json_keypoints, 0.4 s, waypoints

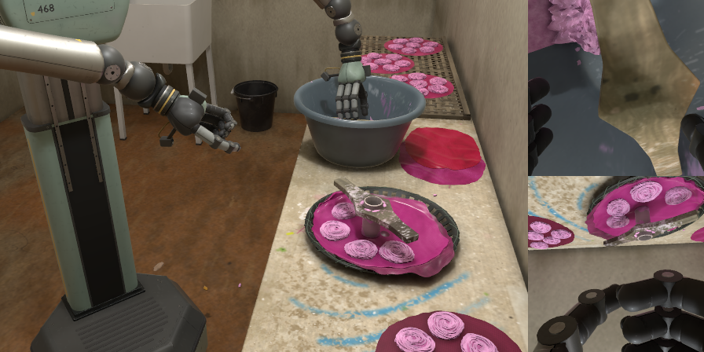R 523 171 275, 52 62 -59, -77 64 0, 0, tips 0 -1 145, 23 11 109, 0 12 109, -23 11 109. L 317 715 134, 35 -12 -93, -38 89 -26, 107, tips 0 64 145, 23 -60 147, 0 -61 147, -23 -61 147. Camera 1435 -361 798, -72 48 -49, 56 82 -2
{"right": {"points": [460.8, 96.5, 345.6, 530.6, 164.4, 274.7, 515.3, 177.3, 274.7], "thumb": [0.0, -0.6, 145.1], "index": [23.0, 10.7, 108.6], "middle": [0.0, 11.6, 108.7], "ring": [-23.0, 10.8, 108.6]}, "left": {"points": [274.9, 728.8, 245.8, 293.3, 770.8, 118.1, 341.4, 658.4, 150.8], "thumb": [0.0, 63.6, 144.9], "index": [23.0, -60.4, 147.0], "middle": [0.0, -60.7, 147.0], "ring": [-23.0, -61.0, 146.9]}}

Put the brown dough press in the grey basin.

{"right": {"points": [460.6, 96.1, 345.7, 530.4, 164.1, 274.9, 515.0, 176.9, 274.9], "thumb": [0.0, -0.8, 145.5], "index": [23.0, 10.5, 109.2], "middle": [0.0, 11.5, 108.8], "ring": [-23.0, 10.5, 109.2]}, "left": {"points": [295.9, 705.6, 316.7, 324.6, 748.7, 191.3, 369.0, 635.6, 226.5], "thumb": [0.0, 62.6, 144.9], "index": [23.0, -60.7, 147.0], "middle": [0.0, -61.1, 146.9], "ring": [-23.0, -61.4, 146.8]}}
